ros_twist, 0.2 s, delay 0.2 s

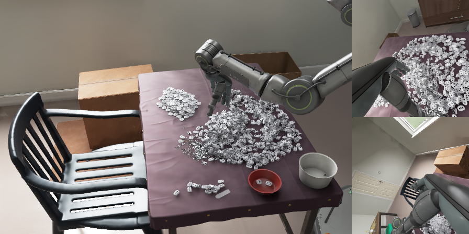R 732 2 547, -8 99 -12, 93 3 -37, 114, tips 18 -13 147, 25 124 148, 5 125 149, -15 125 145, -33 123 122. L 670 329 142, -1 25 -97, -7 96 25, 114, tips 18 13 147, 25 -124 148, 5 -125 149, -15 -125 145, -33 -123 122. Camera 109 1273 921, 50 -62 -60, -79 -61 -3

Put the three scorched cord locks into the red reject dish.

right_twist: {linear: {x: 0.000, y: 0.000, z: 0.000}, angular: {x: 0.00, y: 0.00, z: 0.00}}
right_gripper: {position: 0.114}
right_thumb: {thumb_x: 0.000, thumb_y: 0.000, thumb_z: 0.000}
right_index: {index_x: 0.000, index_y: 0.000, index_z: 0.000}
right_middle: {middle_x: 0.000, middle_y: 0.000, middle_z: 0.000}
right_ring: {ring_x: 0.000, ring_y: 0.000, ring_z: 0.000}
right_little: {little_x: 0.000, little_y: 0.000, little_z: 0.000}
left_twist: {linear: {x: 0.021, y: 0.078, z: -0.010}, angular: {x: 0.16, y: -0.01, z: -0.64}}
left_gripper: {position: 0.114}
left_thumb: {thumb_x: 0.000, thumb_y: 0.000, thumb_z: 0.000}
left_index: {index_x: 0.000, index_y: 0.000, index_z: 0.000}
left_middle: {middle_x: 0.000, middle_y: 0.000, middle_z: 0.000}
left_ring: {ring_x: 0.000, ring_y: 0.000, ring_z: 0.000}
left_little: {little_x: 0.000, little_y: 0.000, little_z: 0.000}
